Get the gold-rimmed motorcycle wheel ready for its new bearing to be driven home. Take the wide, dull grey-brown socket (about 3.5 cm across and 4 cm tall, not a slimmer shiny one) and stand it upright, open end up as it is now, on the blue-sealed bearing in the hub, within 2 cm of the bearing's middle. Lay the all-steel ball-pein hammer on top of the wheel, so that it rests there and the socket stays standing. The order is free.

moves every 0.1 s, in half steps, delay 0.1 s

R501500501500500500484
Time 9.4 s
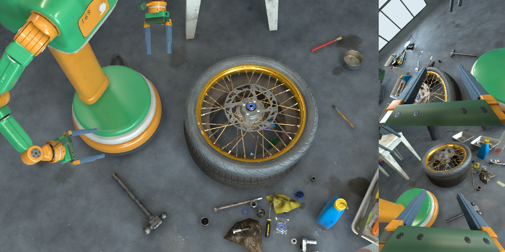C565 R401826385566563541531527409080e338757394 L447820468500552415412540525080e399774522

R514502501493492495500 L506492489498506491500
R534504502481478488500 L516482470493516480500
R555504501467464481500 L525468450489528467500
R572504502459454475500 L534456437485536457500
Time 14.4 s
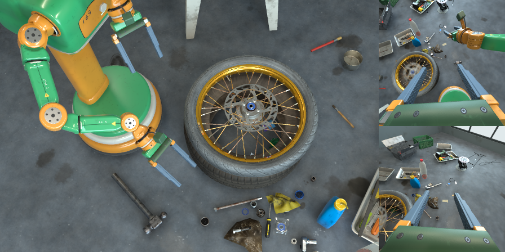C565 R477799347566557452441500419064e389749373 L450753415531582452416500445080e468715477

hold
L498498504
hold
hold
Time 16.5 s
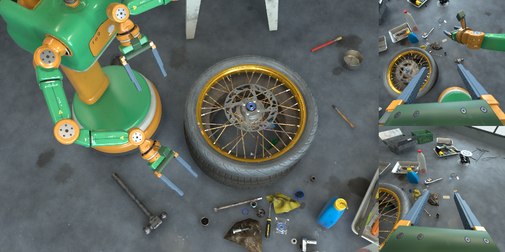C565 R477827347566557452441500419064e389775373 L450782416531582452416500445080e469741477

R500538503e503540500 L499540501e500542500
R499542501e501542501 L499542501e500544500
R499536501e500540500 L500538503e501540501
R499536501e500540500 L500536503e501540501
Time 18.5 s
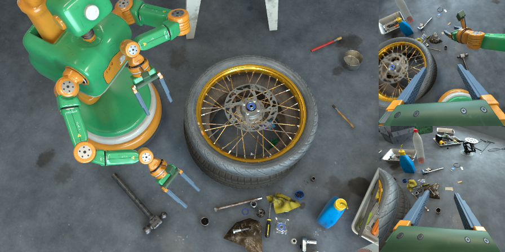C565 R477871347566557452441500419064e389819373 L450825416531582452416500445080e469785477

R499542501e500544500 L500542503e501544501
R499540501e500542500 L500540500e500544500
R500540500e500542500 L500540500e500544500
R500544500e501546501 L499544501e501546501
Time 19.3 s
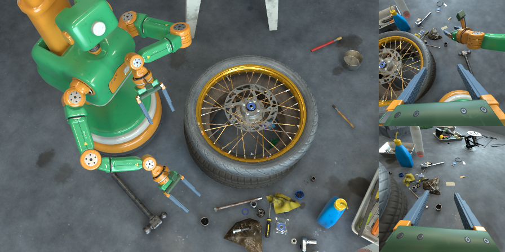C565 R477890347566557452441500419064e389839373 L450845416531582452416500445080e469806477

R500534500e501538499 L500536500e500540500
R500530500e500536497 L500532500e500538500
R500524500e500532497 L499526501e499532501
R499518501e500524500 L499520501e499522501
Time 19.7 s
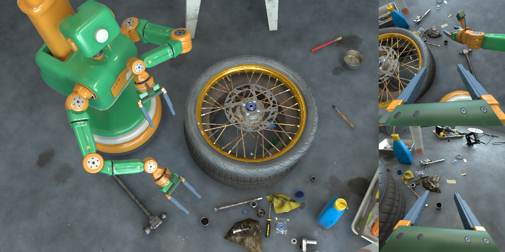C565 R477896347566557452441500419064e389845373 L450851416531582452416500445080e469812477

R499512501e500514500 L500512500e503514500
hold
R500502500
hold
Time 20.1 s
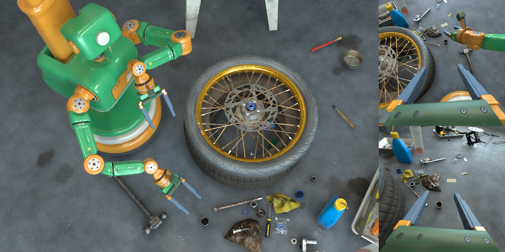C565 R477898347566557452441500419064e389848373 L450853415531582452416500445080e468815477

L500502503
hold
hold
R499506501e500508500 L500506500e500508500
R499518501e500520500 L500518500e500520500
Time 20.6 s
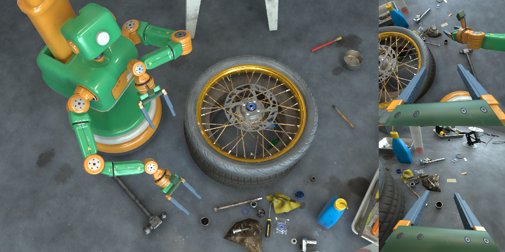C565 R477898347566557452441500419064e389848373 L450853416531582452416500445080e468815477

R500532500e500534500 L499532501e500534500
R500544500e501544501 L499544501e501544501
R500552500e503550503 L499554501e501550501
R500554500e503550503 L501556501e503552500
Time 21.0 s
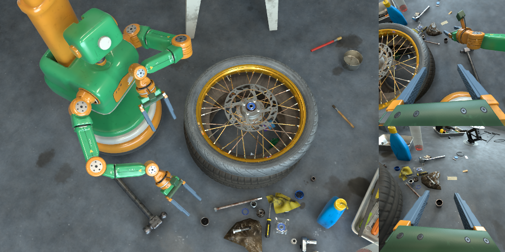C565 R477906347566557452441500419064e389855373 L450861416531582452416500445080e468821477

R500548500e501546501 L501548501e501548501
R500544503e501546501 L499544501e501546501
R500542503e500544500 L499544501e500546500
R500544500e501546501 L499546501e500548500
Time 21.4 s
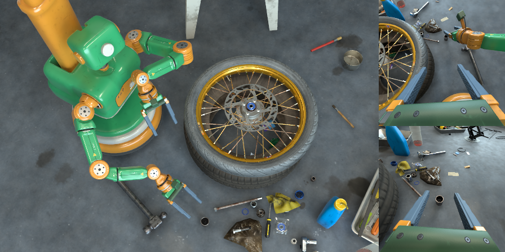C565 R477917347566557452441500419064e389865373 L450872416531582452416500445080e469831477

R500542500e500544500 L500542500e500544500
R499544501e500544500 L500542500e501544501
R500542500e500544500 L500544500e501544501
R500542500e500544500 L499544501e501546501
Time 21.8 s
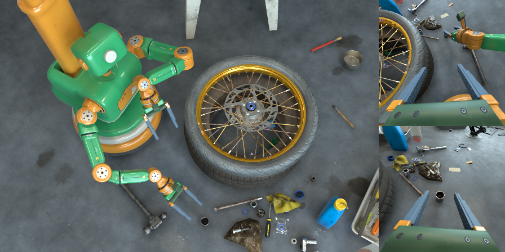C565 R477926347566557452441500419064e389874373 L450881416531582452416500445080e469841477

R500536500e499542499 L500536503e500542500
R500524500e497534497 L500526503e499534501
R500510500 L500512500
hold
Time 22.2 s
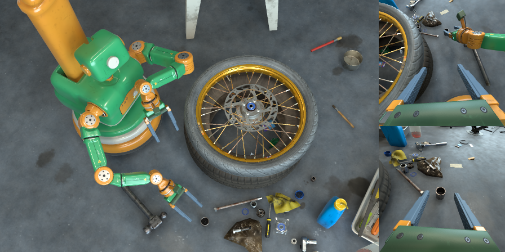C565 R477933347566557452441500419064e389883373 L450888416531582452416500445080e468850477

hold
hold
hold
R507514496
R516530491
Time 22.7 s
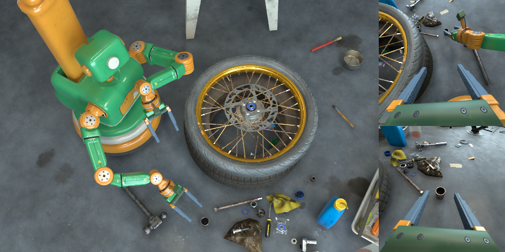C565 R477933347566557452441500419064e389883373 L450888416531582452416500445080e468850477

R525544489499500499500
R529550484
R532550482499498499500
R529546482
